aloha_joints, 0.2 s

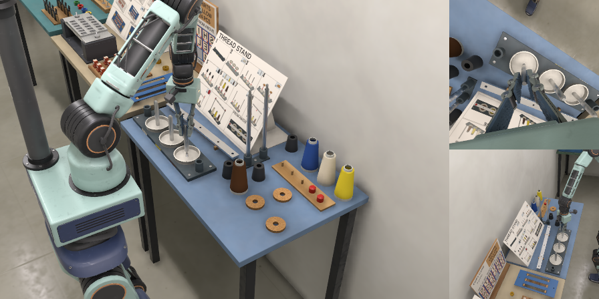R joints -8 45 36 112 -42 38 -158, 389 276 128, -1 0 -100, -76 65 1, 13. Torso joints 437. Base. Camera -187 -1024 1151, 38 69 -62, 87 -49 0
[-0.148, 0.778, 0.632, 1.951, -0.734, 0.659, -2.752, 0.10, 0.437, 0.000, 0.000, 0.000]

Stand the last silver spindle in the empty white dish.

[-0.164, 0.783, 0.616, 1.955, -0.750, 0.646, -2.734, 0.00, 0.437, 0.000, 0.000, 0.000]
